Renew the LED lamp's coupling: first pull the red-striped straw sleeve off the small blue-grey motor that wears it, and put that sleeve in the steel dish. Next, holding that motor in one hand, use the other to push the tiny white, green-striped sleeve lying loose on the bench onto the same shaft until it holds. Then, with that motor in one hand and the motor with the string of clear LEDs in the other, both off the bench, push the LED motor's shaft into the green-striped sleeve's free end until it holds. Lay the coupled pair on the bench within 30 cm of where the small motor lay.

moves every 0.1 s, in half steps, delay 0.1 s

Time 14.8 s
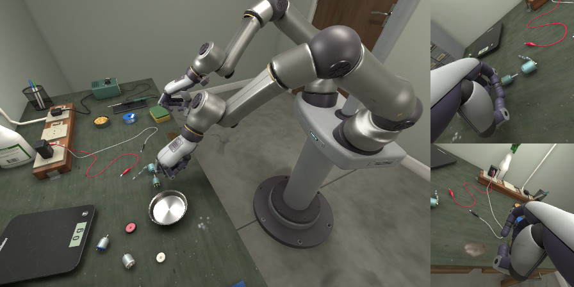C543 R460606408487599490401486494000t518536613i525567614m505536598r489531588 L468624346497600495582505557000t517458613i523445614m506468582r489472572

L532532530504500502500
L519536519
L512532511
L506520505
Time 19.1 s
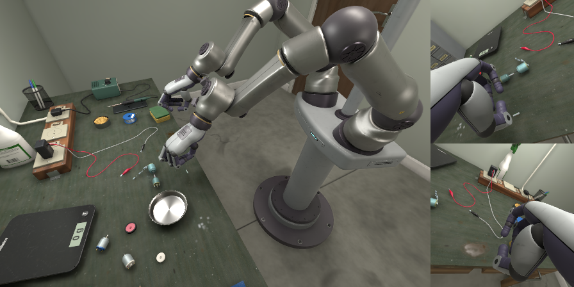C543 R460606408487599490401486494000t518536613i525567614m506536598r489531588 L472617352496600497582505557000t518464613i525433614m505464598r489470588

L500500500502500501500
hold
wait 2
Lt500502504i500496507m500498504
Lt502513517i501483520m500487519
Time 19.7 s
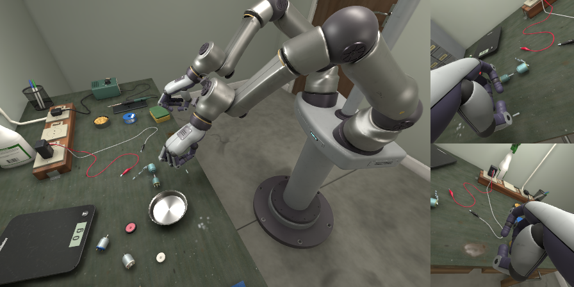C543 R460606408487599490401486494000t518536613i525567614m506536598r489531588 L472617352496600497582505557000t518464613i525433614m505464598r489470588

Lt501529523i503464524m500466532
Lt498540518i503460515m500437534
Lt498533507i502473504m500443521
Lt501521500
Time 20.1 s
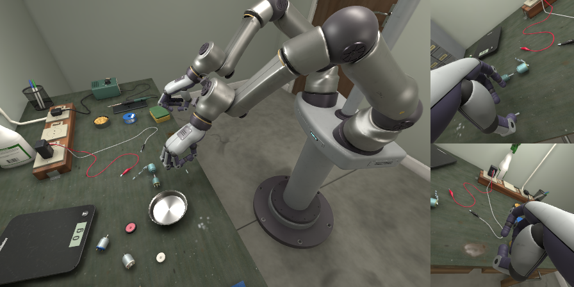C543 R460606408487599490401486494000t518536613i525567614m506536598r489531588 L472617352496600497582505557059t519491636i527400639m506431631r489470588

Lt500508499i501494499m500477500
Lt499504499
L498500499t498494501i500502500m500503500
L493498492502504501500t499488501i499511501m500511500
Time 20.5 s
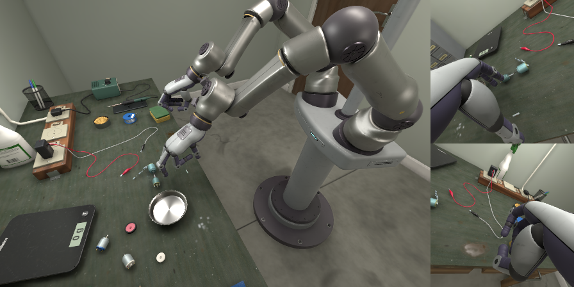C543 R460606408487599490401486494000t518536613i525567614m506536598r489531588 L472617352496600497582505557106t518511636i528386638m505387638r489470588

L485498481505508503500t499485501i499513500m500511500
L475494467512512506500t500488500i499511500m500511500
L464492457516518508500t500489500i499510500m500511500
L460492452517522511500t500489500i499511500m500512500
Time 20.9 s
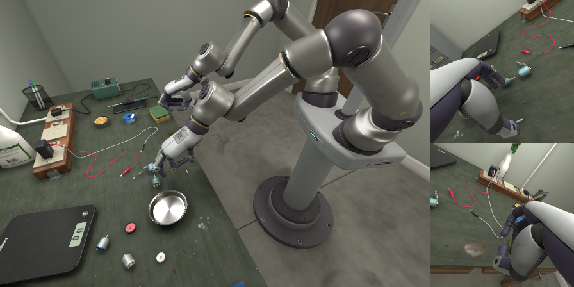C543 R460606408487599490401486494000t518536613i525567614m506536598r489531588 L469617349494600502585504552081t517496637i527399638m505399638r489470588

L462494456514522512500t500488500i499510500m500512500
L471494465510518512500t500490500i499510500m500512500
L480496478507512508500t500491500i499511500m500511500
L490498488t500492500i499506500m500506500
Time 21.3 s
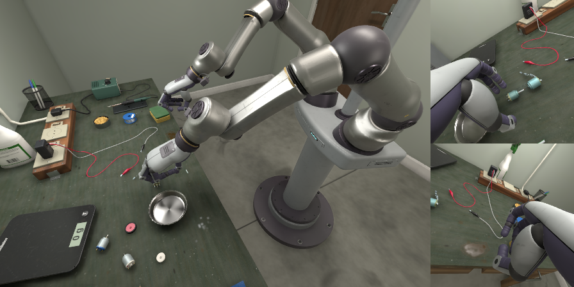C543 R460606408487599490401486494000t518536613i525567614m506536598r489531588 L461616340488598514592506539054t517483637i526411638m505414638r489470588

Lt500498500i499506500m500503500
L498498499499500502500t500497500
Lt500497499i500505499m500503499r500500499
Lt500498500i500501500m500501500r500499500
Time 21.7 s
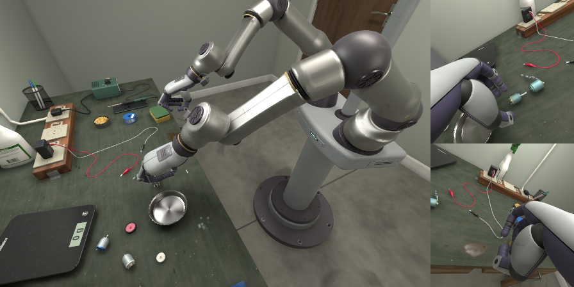C543 R460606408487599490401486494000t518536613i525567614m506536598r489531588 L460615338486598515593507537041t517478637i525420638m505421638r489470588

Lr500500501
Li500499500m500499500r500500501
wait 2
L489506503500498500500
L476514508500494500500
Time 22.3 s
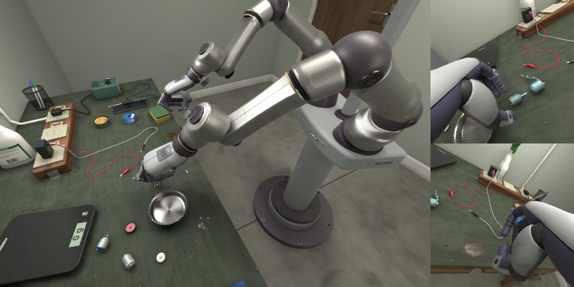C543 R460606408487599490401486494000t518536613i525567614m506536598r489531588 L460615338486598515593507537038t517476637i525421638m505421638r489469589

L465526511500492500500
L461532509500490500500
L475532505
L489524503
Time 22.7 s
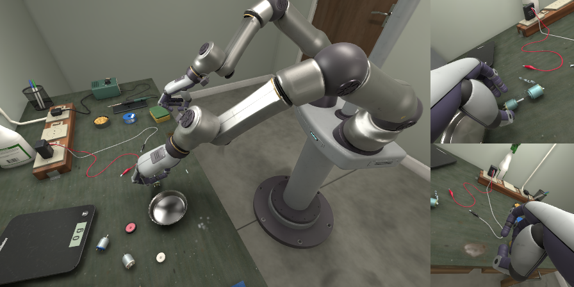C543 R460606408487599490401486494000t518536613i525567614m505536598r489531588 L453620340485598515590507542038t517476637i525421638m506421638r489469589

L498514499
hold
hold
hold
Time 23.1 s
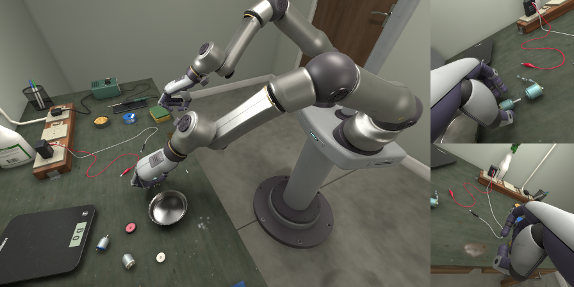C543 R460606408487599490401486494000t518536613i525567614m506536598r489531588 L452624340485598515590507543038t517476637i525421638m506421638r489469589

L500502500
L500506500
L500510500
L500512500
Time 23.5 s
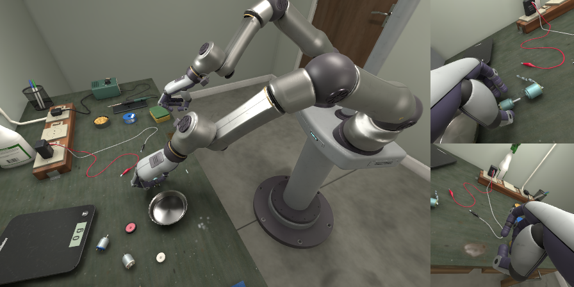C543 R460606408487599490401486494000t518536613i525567614m506536598r489531588 L452625341485598514590507543038t517476637i525421638m505421638r489469589

L500512500
L500512500
L500500500
hold
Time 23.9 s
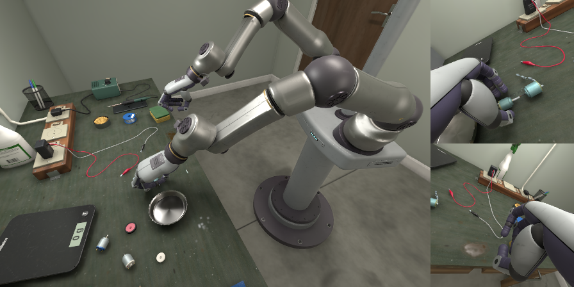C543 R460606408487599490401486494000t518536613i525567614m505536598r489531588 L452626340485598515590507543038t517475637i525421638m506421638r489469589

hold
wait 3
L501500498t500495500i500504500m500504500
Lt500494500i500505500m500505500
Li500505500m500505500
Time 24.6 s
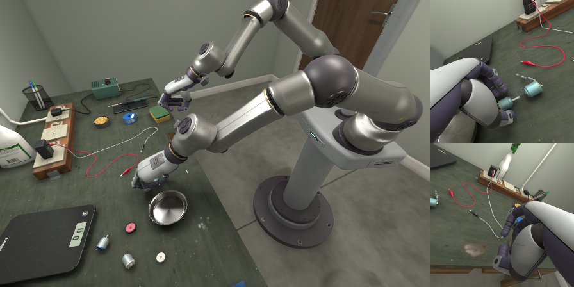C543 R460606408487599490401486494000t518536613i525567614m505536598r489531588 L452626340485598515590507543036t517475637i525422638m505422638r489469589

L500502500t500495500i500505500m500505500
Lt499495500i500505500m500505500
L502504501t499495500i500505500m500505500
Lt499495500i500505500m500505500
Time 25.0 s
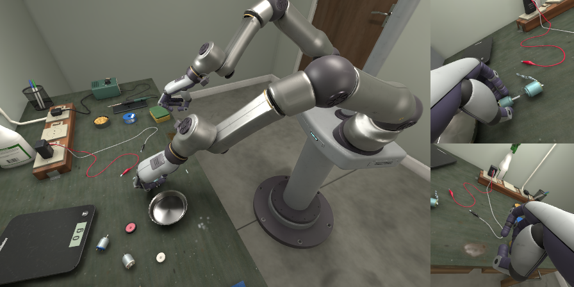C543 R460606408487599490401486494000t518536613i525567614m505536598r489531588 L452626340485598514590507543023t517468637i524429638m505429638r489469589

Lt500494500i500505500m500505500
L498504499t500494498i500502499m500502499r500500499
Lt501483494i499507497m500507496r500501496
Lt502472489i499512495m500512494r500502495
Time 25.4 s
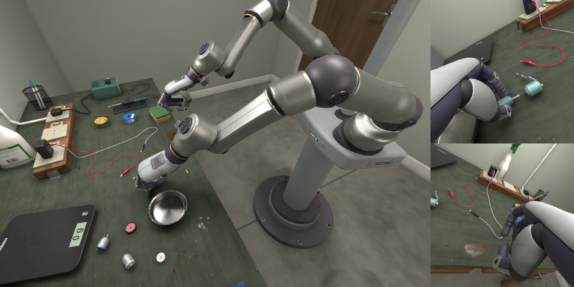C543 R460606408487599490401486494000t518536613i525567614m505536598r489531588 L452626340485598514590507543017t517466638i524432638m506432638r489469589

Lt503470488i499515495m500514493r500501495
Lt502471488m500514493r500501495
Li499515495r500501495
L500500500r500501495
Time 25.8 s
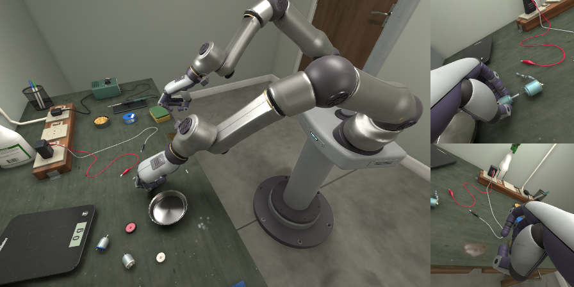C543 R460606408487599490401486494000t518536613i525567614m505536598r489531588 L452626340485598515590507543015t517464637i524432638m505433637r489471583

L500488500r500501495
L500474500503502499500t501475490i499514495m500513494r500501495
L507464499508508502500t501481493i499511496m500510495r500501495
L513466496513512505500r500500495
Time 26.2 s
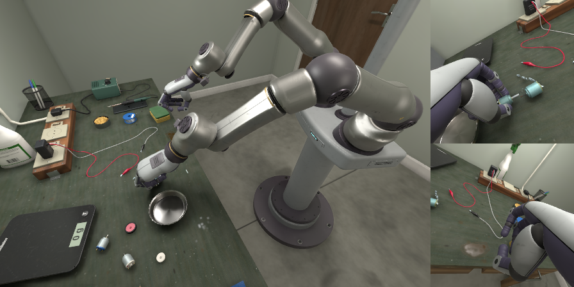C543 R460606408487599490401486494000t518536613i525567614m506536598r489531588 L452624340486598515590507542015t517463636i524432638m505432637r489472576

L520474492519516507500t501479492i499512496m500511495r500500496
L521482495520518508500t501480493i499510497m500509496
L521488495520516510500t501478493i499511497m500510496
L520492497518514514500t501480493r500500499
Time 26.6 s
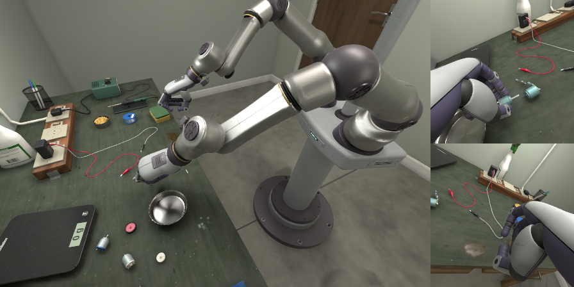C543 R460606408487599490401486494000t518536613i525567614m505536598r489531588 L456618340483594529594507533015t517464636i524432638m505433637r489472571

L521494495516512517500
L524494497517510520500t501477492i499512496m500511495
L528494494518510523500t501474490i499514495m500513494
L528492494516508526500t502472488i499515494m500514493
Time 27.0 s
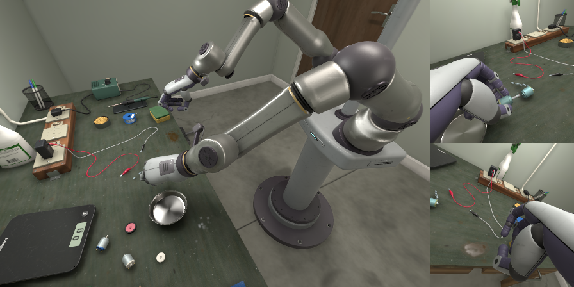C543 R460606408487599490401486494000t518536613i525567614m505536598r489531588 L460616340476587543596514525015t517464637i524432638m505432638r489472570

R502500496 L529494497513504527500
R504502488500498500500 L530494495510500528500
R505502478500496500500 L530492495508498529500t502472489
R509504466502494501500 L530492498505494530500t501475490i499514495m500513494
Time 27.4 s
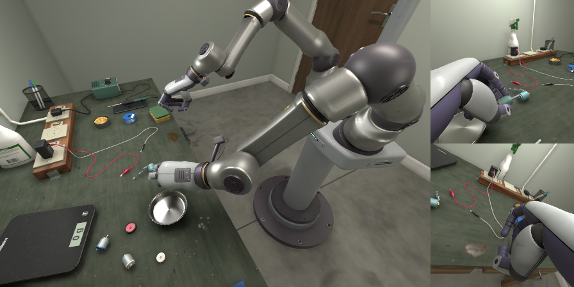C543 R461606407487599490401486494000t518536613i525567614m506536598r489531588 L466614339461576552592531524014t517463636i524432638m506433637r489472570

R512504455501492503500 L530492500502490530500t502472489i499515494m500514493
R514504447501492503500 L530494500497488528500i499515495
R518506439501490503500 L529494501493486526500
R520508431501490503500 L526494502490482524500
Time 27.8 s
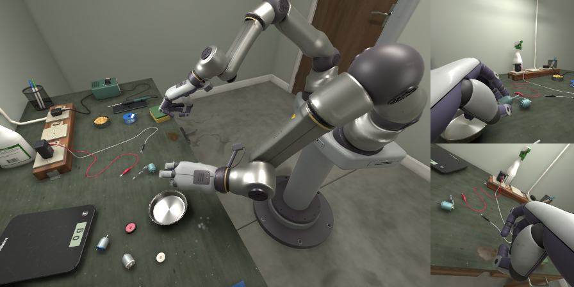C543 R463607398486599490402485488000t518536613i525567614m506536598r489531588 L472611339441564550581551530014t517463636i524433637m506433637r489472570

R518506430500490504500 L525494504487482520500
R519508429500488504500 L525494504485482519500
R519506429500488504500 L523494503483480516500
R521508430500490504500 L521494502481480515500
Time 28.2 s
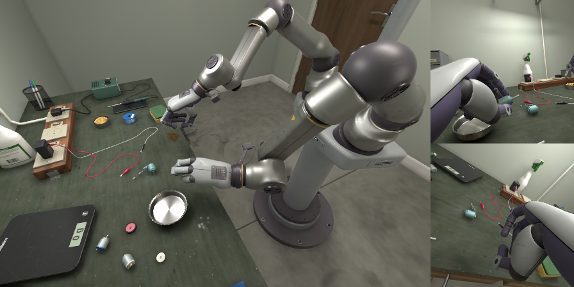C543 R467608383484598490404483480000t518536613i525567614m505536598r489531588 L477609339425557535566566535014t517463636i524432638m505433637r489472570

R520506431497490505500 L521492504479480514500
R517506437498492504500 L520494506478480511500
R518504444498494504500 L520494506478480509500
R517502450 L516496504478480509500
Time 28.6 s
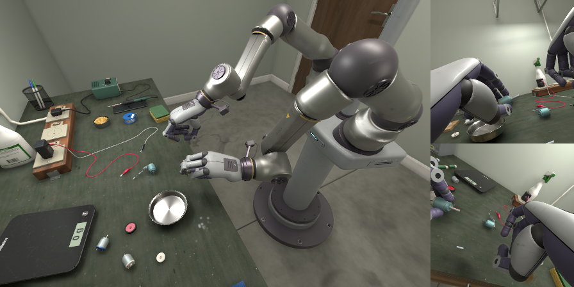C543 R471610368482598488406480473000t518536613i525567614m506536598r489531588 L481607339416552514554578533014t517463636i524432638m505433637r489472570

R514502460499498502500 L515496506478482509500
R513500466 L513496505477482506500
R512500472 L512496504479484505500t501478492i499512495m500511495
R509498478500500500500 L508498502487490504500t500481494i499511496m500510496
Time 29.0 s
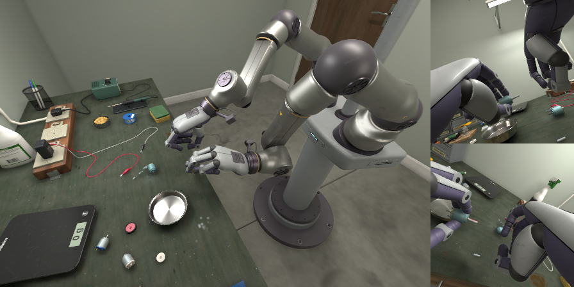C543 R475610358481597487407478472000t518536613i525567614m505536598r489531588 L484606338413548493545586525014t517463636i524432638m506433637r489472570

R506500483 L505498503492494503500
L502498501
hold
hold
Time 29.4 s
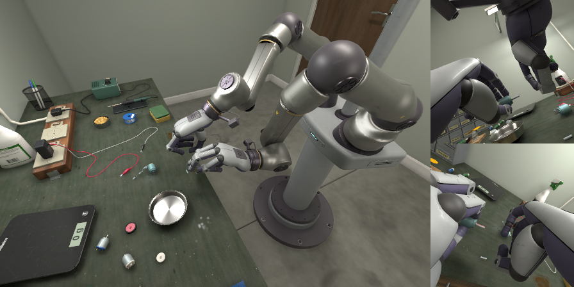C543 R476610355481597487407478472000t518536613i525567614m506536598r489531588 L486605339412545485542588521015t516464637i524433637m505433638r489472570

hold
R501498489500498500500
R503498477500494500500
R504498466502490501500
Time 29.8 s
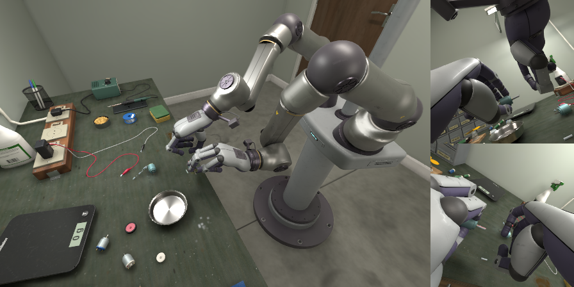C543 R476610353481597487407478470000t518536613i525567614m506536598r489531588 L486606338412545485542588521015t516464637i524433637m505433638r489472570

R502496461502488501500
R505498464
R507498474500496500500
R508498480
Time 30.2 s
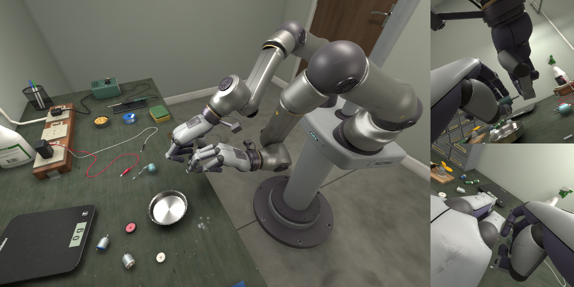C543 R478609346482597487409478464000t518536613i525567614m505536598r489531588 L486606338412545485542588521015t516464637i524433637m506433638r489472570

R507498486
R504500493
hold
hold
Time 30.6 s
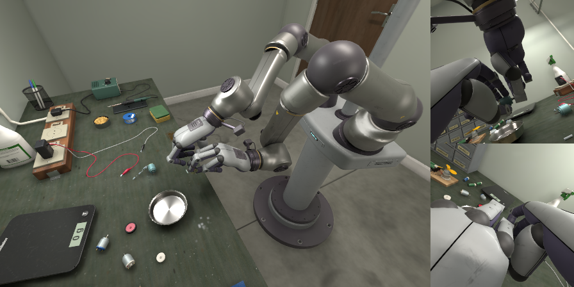C543 R479609344482597486409478464000t518536613i525567614m506536598r489531588 L486606338412545485542588521015t516464637i524433637m505433638r489472570

Rt500505500i500495500 Lt502480493i499510497
hold
Ri500495500
Ri500495500
Rt500501500i500495500
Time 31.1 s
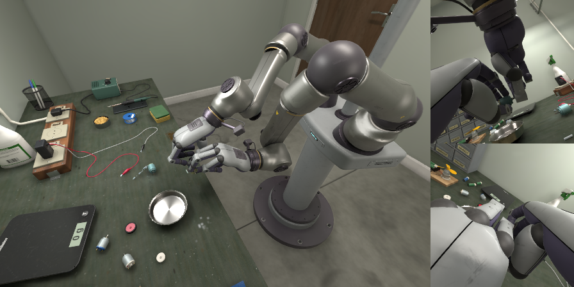C543 R479609344482597486409478464000t518540613i524562614m506536598r489531588 L486606338412545485542588521015t517464637i524432638m505433638r489472570

Rt500502500i500495500
Rt500498499i500499499
Rt500501498i500498497m500499498r500499498
Rt501504497i500496496m500498495r500498495
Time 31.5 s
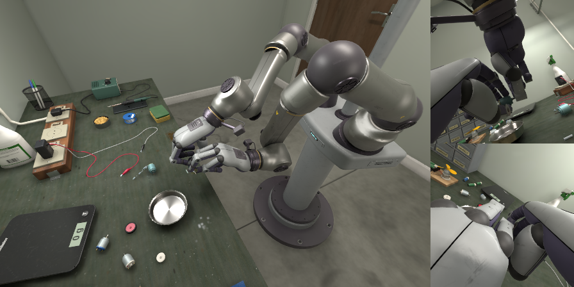C543 R479609344482597486409478464000t517541613i524557615m506536598r489531588 L486606338412545485542588521015t517464637i524432638m506433638r489472570

Rt501506497i500494496m500498495
Ri500496498m500498495r500499495
Rt501507497i500495498m500498495r500499495
Rm500498495r500499495
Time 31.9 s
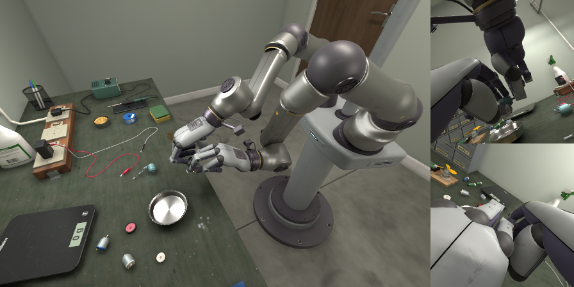C543 R479609344482597486409478464000t518542612i523555612m505534593r489529583 L486606338412545485542588521015t517464637i524432638m505433638r489472570

Rm500498495r500499495
Rt501507495m500499495r500499495
Rm500499495r500499495
Rm500499495r500500495
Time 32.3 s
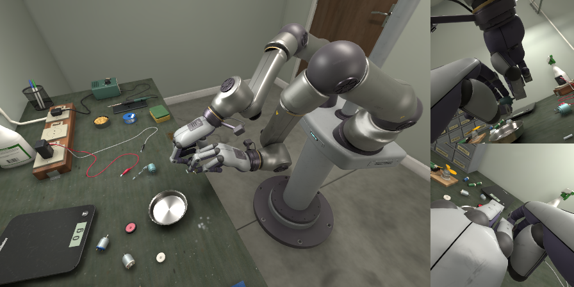C543 R479609344482597486409478464000t518542613i523555612m506532587r489528576 L486606338412545485542588521015t517464637i524433638m505433638r489472570

Rm500499495r500500496
hold
R499502502m500501497
R496500507
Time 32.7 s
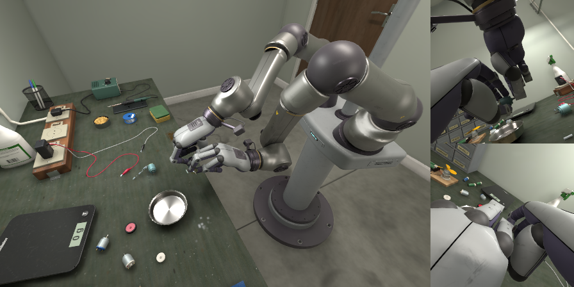C543 R479609344482597486409478464000t518542613i523555612m506531581r489528571 L486606338412545485542588521015t517464637i524433638m506433638r489472570

R494500512
R490500515 Lt501477492i499512496m500511495
R489500517 Lt501474490i499514495m500513494
R493500514 Lt501480493i499511496m500510495
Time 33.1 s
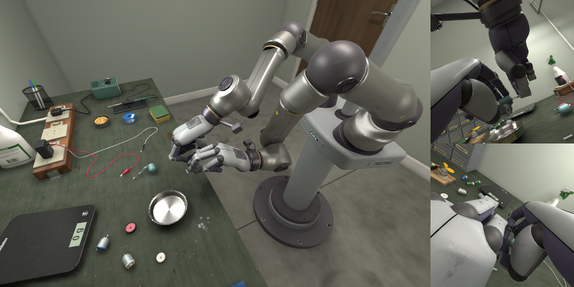C543 R477609346482597487409478464000t518542613i523555612m505532579r489527571 L486605338412545485542588521015t517464637i524433638m505433637r489472570

R492498516
R491498518
R490500520 Lm500509496
R489500521
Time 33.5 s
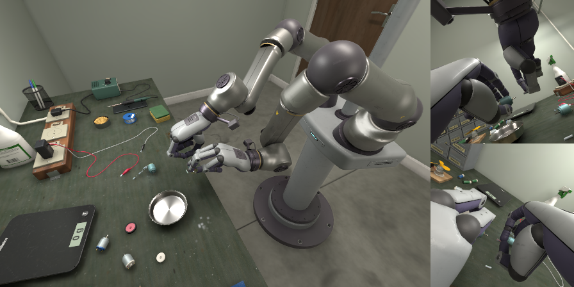C543 R475609350482597486409478464000t518542613i523555612m505532579r489527571 L486605338412545485542588521015t517464637i524433638m505433637r489472570

R492500516
hold
R500500500t500508494i500496498m500500499
hold
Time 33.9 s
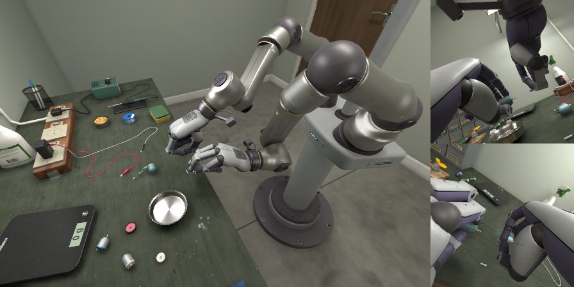C543 R474609352482597486409478464000t518542613i523555612m506532579r489527571 L486605338412545485542588521015t517464637i524433638m505433637r489472570

R500500500
R500502496499500502500 L503500495
R497504487499496506500 L507500481
R498510474499492511500 L512500463
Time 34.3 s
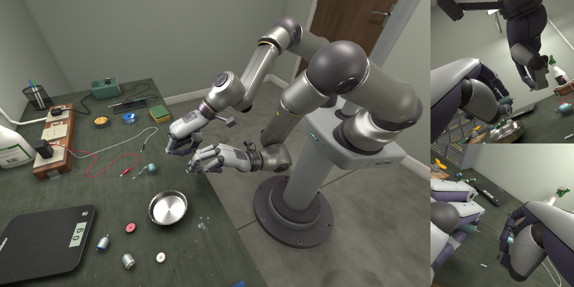C543 R474609352481597486410477463000t517542613i523555613m506532578r489527571 L486606337412545485542588521015t517464637i524433638m505433637r489472570

R496514460498490517500 L518500444
R495518448493486521500 L524500427
R495522441489482526500 L530500416
R494526438489480526500 L533500411
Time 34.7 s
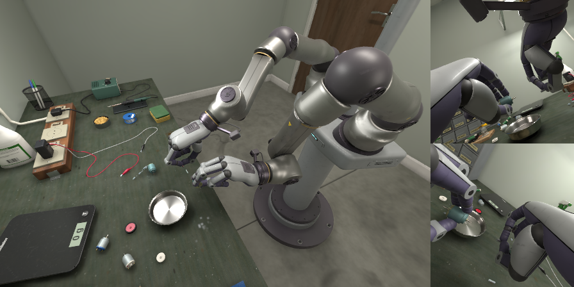C543 R473612342470593481417464456000t517542613i523555613m505532578r489527571 L490605324412545485542588521015t517464637i524433638m505433637r489472570

R494526438489480521500 L532500408
R490526445492484516500 L532500408
R488526453495492509500 L532500408
R490524463495496504500 L531500415
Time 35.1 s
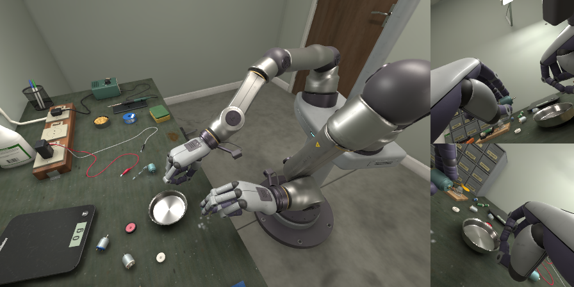C543 R471618330460587472429451449000t517542613i523555613m506532578r489527571 L498606305412545485542588521015t517464637i524433638m506433637r489472570

R491518473i499496499 L528498424
R495512484 L522500439
R498504490499500502500 L514500460
L507500479
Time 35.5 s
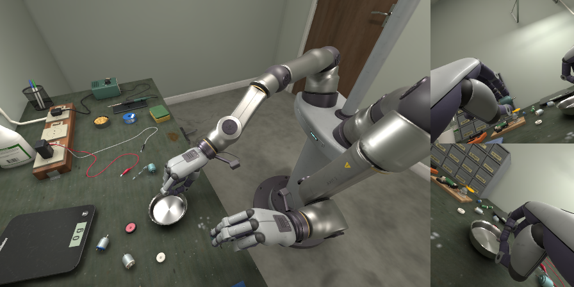C543 R470621325459586470430449449000t517542613i523555613m506532578r489527571 L503606290412545485542588521015t517464637i524433638m505433637r489472570

L503500490
hold
hold
Rt500507495i500497499
Rt500502499i500499500
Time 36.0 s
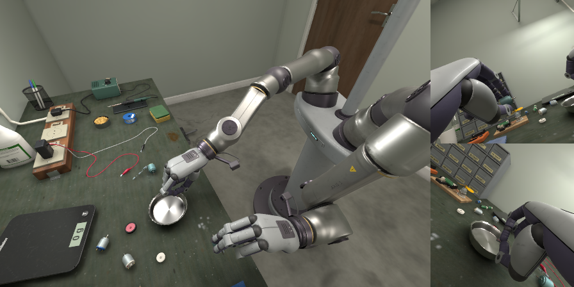C543 R469621324459586470431449450000t517542613i523555613m506532578r489527571 L504606288412545485542588521015t517464637i524433638m506433637r489472570

Rt500499500i500501500
Rt500498500i500502500
Rt500497501i500503500
Rt500497500i500503500
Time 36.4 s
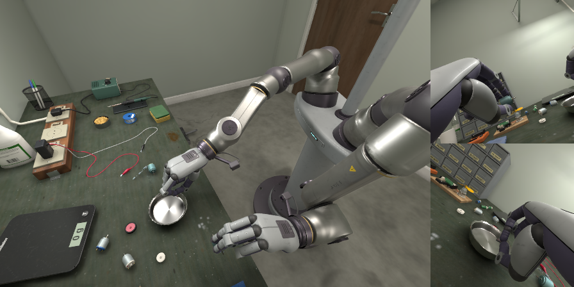C543 R469621324459586470431449450000t517541613i523556613m506532578r489527571 L504606288412545485542588521015t517464637i524433638m505433637r489472570

Rt500493501i501509501m500501509r500501508
Rt500496500m500501513r500501510
Rt500498499m500503514r500502513
Ri500503500m500503510r500502510
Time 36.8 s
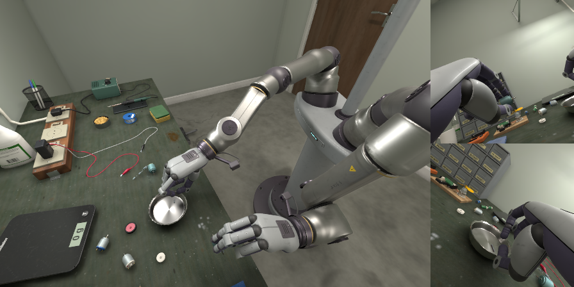C543 R469621324459586470431449450000t517535614i524564614m506532586r489528577 L504606288412545485542588521015t517464637i524433638m506433637r489472570

Rm500503507
Rm500502505r500501504
hold
hold
